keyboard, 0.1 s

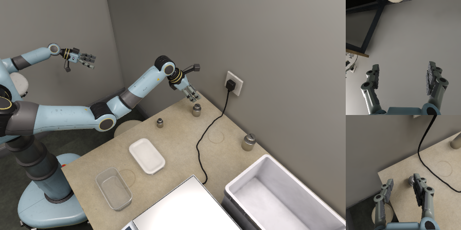R 105 840 802, 58 81 11, 20 -1 -98, 51. L -467 994 1200, 88 48 5, -21 29 93, 104. Camera 1803, 1 78 63, 100 -1 0

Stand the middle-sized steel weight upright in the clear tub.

R> a5 f1 s6
